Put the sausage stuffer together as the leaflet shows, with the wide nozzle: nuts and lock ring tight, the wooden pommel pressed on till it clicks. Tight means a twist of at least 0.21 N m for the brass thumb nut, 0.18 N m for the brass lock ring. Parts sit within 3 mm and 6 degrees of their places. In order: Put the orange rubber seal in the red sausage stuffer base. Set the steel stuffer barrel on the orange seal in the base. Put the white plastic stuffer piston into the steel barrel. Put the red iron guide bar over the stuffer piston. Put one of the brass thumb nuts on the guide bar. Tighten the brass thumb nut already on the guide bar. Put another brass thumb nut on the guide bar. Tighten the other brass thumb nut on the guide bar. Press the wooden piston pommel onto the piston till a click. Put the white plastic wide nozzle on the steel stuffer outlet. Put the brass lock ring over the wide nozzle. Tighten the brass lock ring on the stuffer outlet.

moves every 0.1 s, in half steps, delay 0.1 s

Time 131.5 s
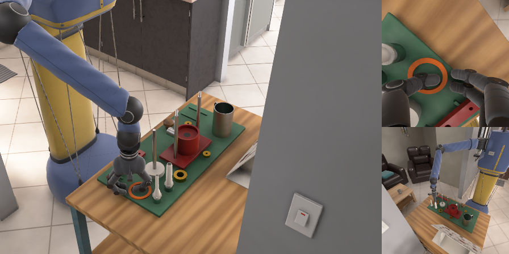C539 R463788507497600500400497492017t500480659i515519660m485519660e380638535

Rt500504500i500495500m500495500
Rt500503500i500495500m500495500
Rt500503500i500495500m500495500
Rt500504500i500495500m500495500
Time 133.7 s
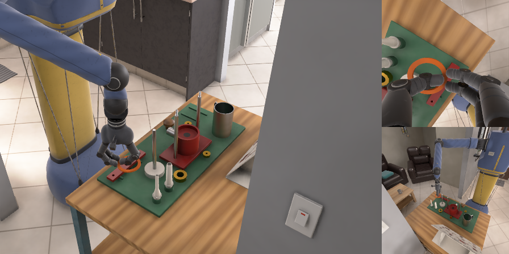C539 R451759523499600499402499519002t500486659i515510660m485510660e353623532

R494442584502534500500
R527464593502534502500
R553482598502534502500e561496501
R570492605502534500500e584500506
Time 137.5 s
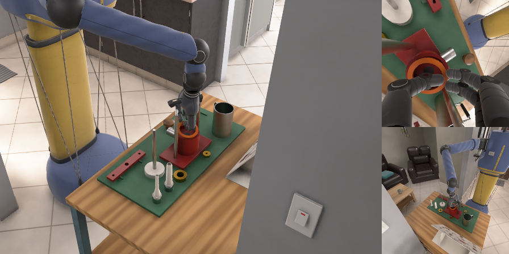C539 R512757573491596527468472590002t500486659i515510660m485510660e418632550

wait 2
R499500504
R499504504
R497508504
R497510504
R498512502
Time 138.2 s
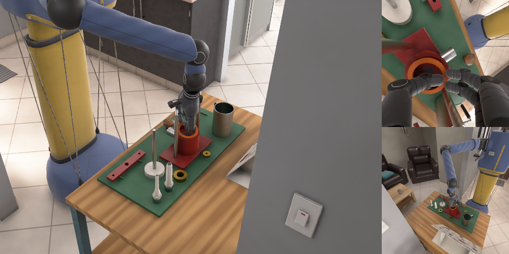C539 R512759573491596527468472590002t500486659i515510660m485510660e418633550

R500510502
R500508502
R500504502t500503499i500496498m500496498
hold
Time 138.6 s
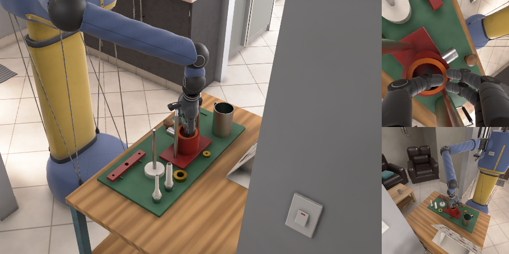C539 R512761573491596527468472590002t500486659i515510661m485510661e418634550

R499498504
hold
hold
Rt500501500i500498499m500498499
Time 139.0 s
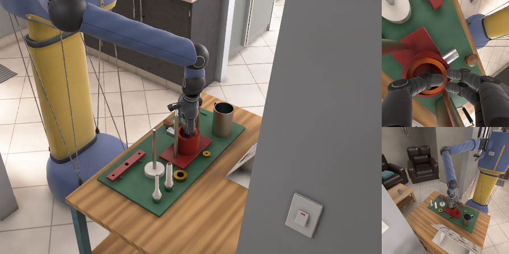C539 R512762573491596527468472590002t500486659i515510661m485510661e418635550

Rt500500499i500499500m500499500
Rt500498500i500502500m500502500
Rt500497500i500503500m500503500
Rt500495500i500507500m500507500
Rt500493500i500510500m500510500
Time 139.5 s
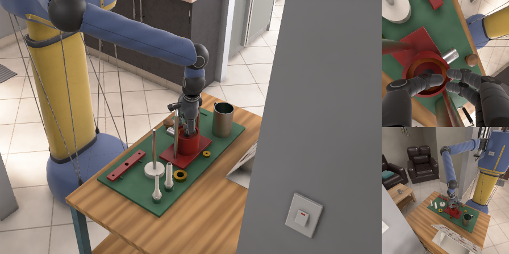C539 R512762573491596527468472590008t500483659i515513661m485513661e418634550

hold
hold
hold
Ri500500499m500500499
hold
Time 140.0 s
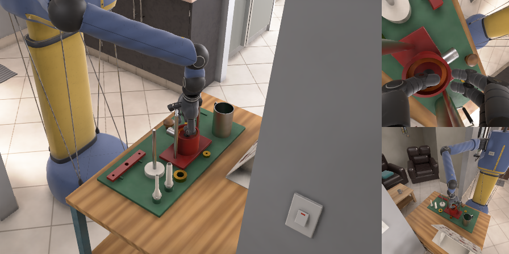C539 R512762573491596527468472590021t500477659i515521660m485521660e418634550

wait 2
R500490502500498500500t500496500i500504500m500504500
R501478504500496500500t500488500i500513500m500513500
R507458507496488497500t500485505i500520511m500520511
R514442513491478492500t500481515i500525518m500525518
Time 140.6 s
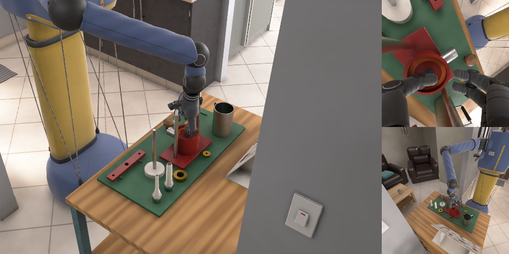C539 R512758573491596526464473589043t500467660i515532663m485532663e418632550

R528434524486464487500t500475516i500522514m500522514
R545436533483454484500t500475511i500521507m500521507e536440525
R565450543480446486500e559444542
R580468552478444486500e575456555
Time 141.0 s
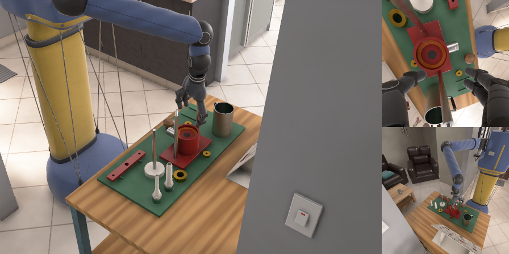C539 R521745579495599512435488575099t500438677i515560678m485560678e425619555

R589486556482452488500
R593492556485466493500
R589500556491480496500
R586502553494490497500
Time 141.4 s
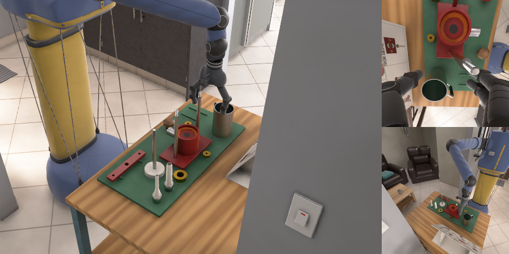C539 R541744590499600501417499556103t500436677i515562678m485562678e443616569

R567506543496496497500
R549508532
R527510519
R512510510
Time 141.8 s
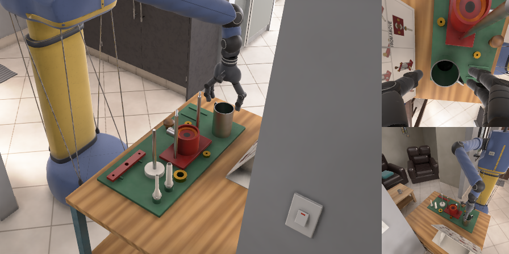C539 R552746596499600499416500554103t500436677i515562678m485562678e453619578

hold
hold
hold
R497506506500500498500
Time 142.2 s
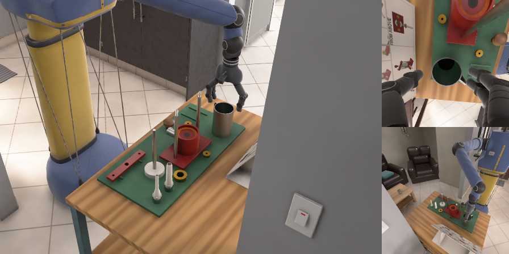C539 R553747596500600499416500554103t500436677i515562678m485562678e453620579

R497514507503500496500
R495524507
R497528506
R497532504500502498500e509524508
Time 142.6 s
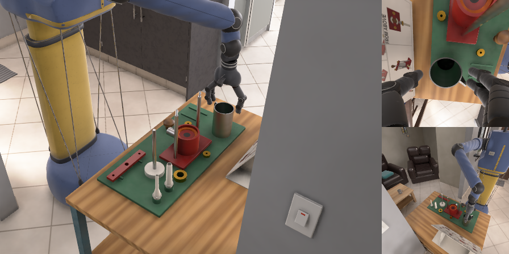C539 R552752597501600501416501554103t500436677i515562678m485562678e452623577

R499528504
R499518504
R497510504
R498502502
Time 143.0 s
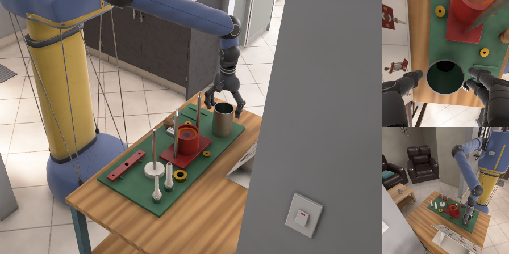C539 R552757597502600501417501555103t500436677i515562678m485562678e452625577

hold
hold
hold
Rt500510500i500491500m500491500
Rt500514500i500488500m500488500
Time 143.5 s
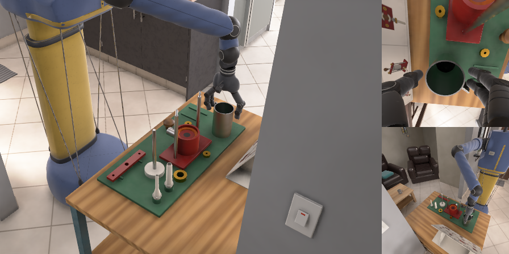C539 R552758597502600501417501555100t500439677i515560678m485560678e452626577

Ri500488500m500488500
Ri500495500m500495500
Rt500491500i500495500m500495500
Rt500501500i500498500m500498500
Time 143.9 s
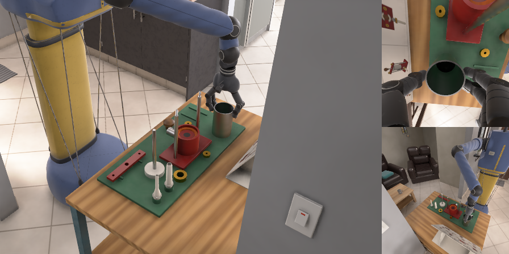C539 R552758597502600501417501555081t500447677i515550678m485550678e452626577

Rt500512499i500491500m500491500
Rt500525497i500484498m500484498
Rt500528495i500479497m500479497
Rt500525495i500482497m500481497
Rt500524496i500481497m500481497
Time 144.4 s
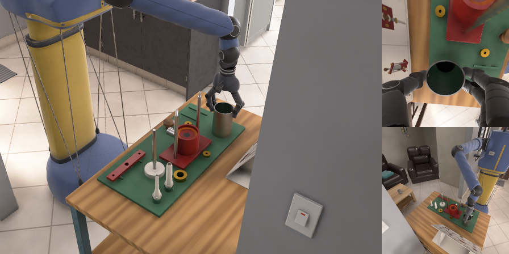C539 R552758597502600501417501555075t500450676i515547678m485547678e452626577

Rt500521497i500483498m500483498
Rt500519497i500484498m500484498
Rt500518497i500486498m500485498
Rt500517498m500486498
R499492504t500516498i500487498m500487498
R499484504
R495466505
R484444507
R469422510
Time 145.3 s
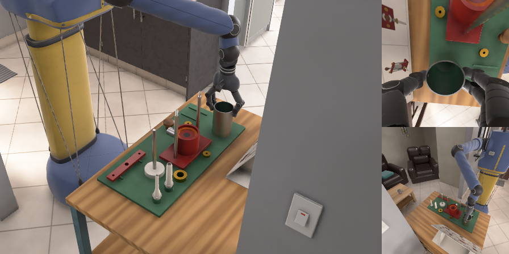C539 R552754597502600501417502555075t500450676i515547678m485547678e450622575

R452406517
R437398521
R426396523e448436466
R422396524502498502500e445432469
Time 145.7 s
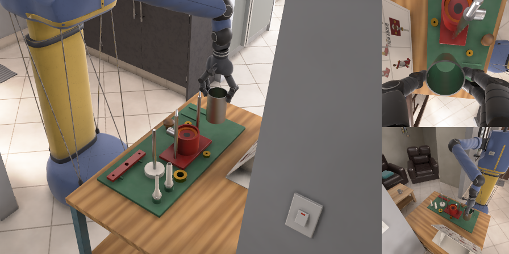C539 R541735601503600500417503555075t500450676i515547678m485547678e439608567

R424394526
R425400520502494502500
R421412509502488502500
R420430493502484502500
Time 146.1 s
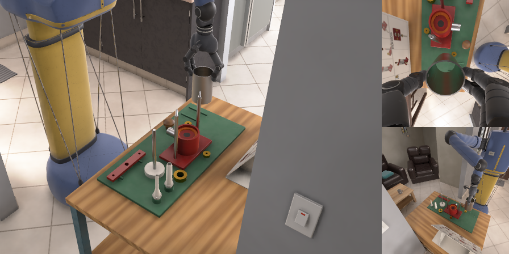C539 R524715605504600500415503552075t500450676i515547678m485547678e425595560

R416450472504478503500
R420476450504474503500e418486458
R429498434502472500500e420498458
R457518427502472500500e441512466
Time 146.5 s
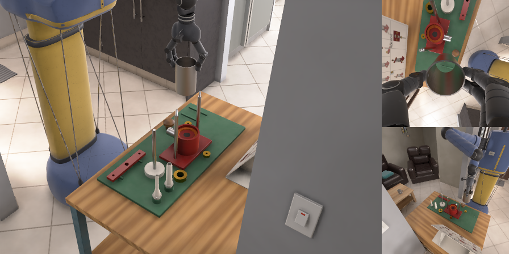C539 R507707597504600502407503537075t500450676i515547678m485547678e407591551

R486536424502472500500e468524478
R515552421500474500500e492534486
R535562421500474498500e513540494
R543562425500474498500e521540498
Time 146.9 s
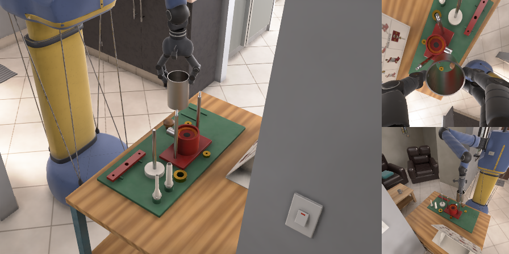C539 R506716580504600504402503518075t500450676i515547678m485547678e404597548

R537558434499478496500e524538501
R525542452499484496500e520530502
R515524474498490498500
R508508491498496498500
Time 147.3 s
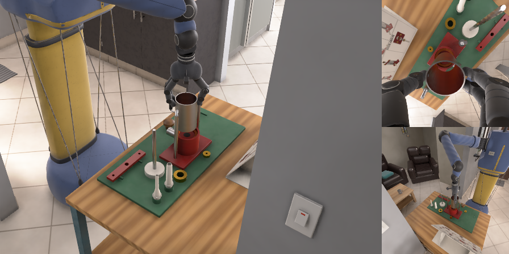C539 R513729566504600505400504503075t500450676i515547678m485547678e408602548

R502500500
hold
hold
R500494502
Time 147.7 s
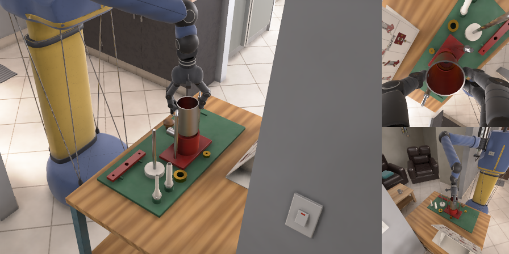C539 R513730566505600504400505502075t500450676i515547678m485547678e408603548

hold
hold
hold
R499492504
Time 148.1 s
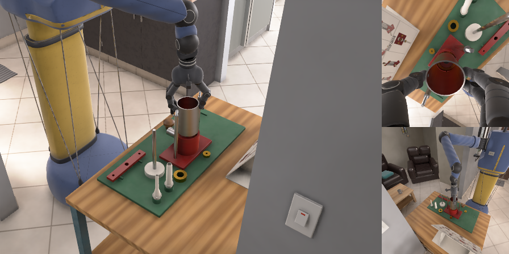C539 R514730565505600504400505502075t500450676i515547678m485547678e408603548

hold
hold
hold
R500496502500498502500
R502498500499496504500
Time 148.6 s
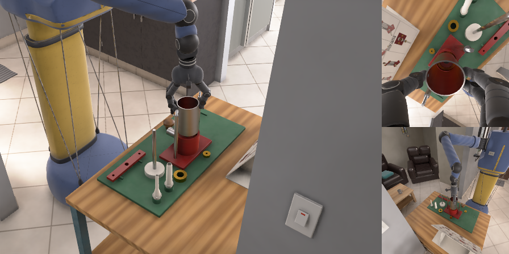C539 R514730565505600504400505501075t500450676i515547678m485547678e408603548

R504500501499496506500
R504500503499498506500
hold
hold
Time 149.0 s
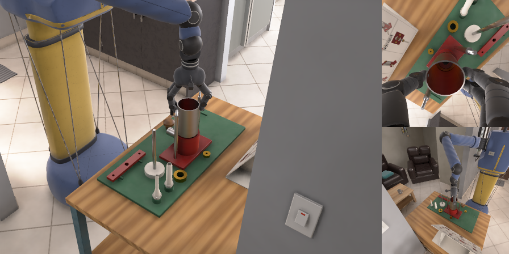C539 R514731565501600504400501500075t500450676i515547678m485547678e412603550

hold
hold
R501498504
R501502504500500502500
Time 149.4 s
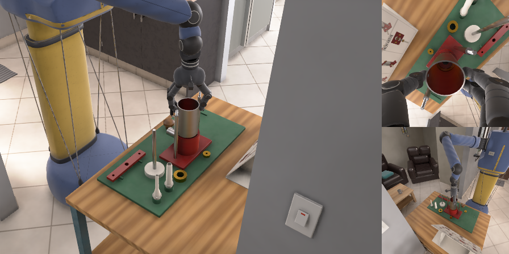C539 R514731565502600504400502500075t500450676i515547678m485547678e412603550

R501508504
R499510504
R497510504
R497504504
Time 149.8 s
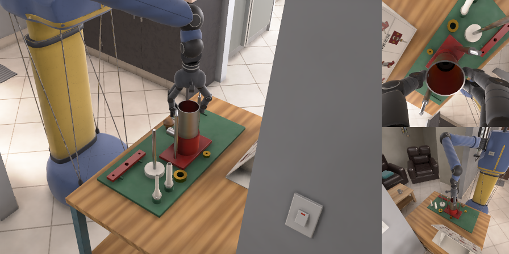C539 R514734565501600504400501500075t500450676i515547678m485547678e413605550

R499500504
hold
hold
R500498502t500513500i500490500m500490500
R500498502t500503503i500503503m500503503
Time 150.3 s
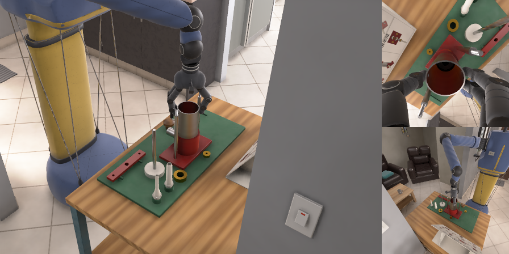C539 R514735565501600504400501500075t500450677i515547678m485547678e413605550

Rt500479505i500524504m500523504
Rt500466501i500533501m500533501
Rt500464497i500534497m500534497
Rt500480496
